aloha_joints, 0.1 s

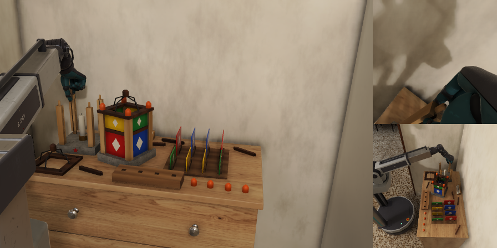R joints -1 102 202 -9 -65 16, 832 8 1134, 2 1 -100, 97 -23 1, 0, tips 15 36 122, 16 66 123, 7 33 70, -8 28 64, -17 31 56. Torso joints 693. Base. Camera -509 -372 1492, 94 -5 -33, -4 -100 3
[-0.024, 1.777, 0.202, -0.161, -1.137, 0.281, 0.00, 0.015, 0.036, 0.122, 0.016, 0.066, 0.123, 0.007, 0.033, 0.070, -0.008, 0.028, 0.064, -0.017, 0.031, 0.056, 0.693, 0.000, 0.000, 0.000]

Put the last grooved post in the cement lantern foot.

[-0.021, 1.770, 0.202, -0.156, -1.131, 0.280, 0.00, 0.016, 0.048, 0.118, 0.017, 0.054, 0.120, 0.007, 0.033, 0.069, -0.008, 0.029, 0.063, -0.017, 0.031, 0.057, 0.693, 0.000, 0.000, 0.000]
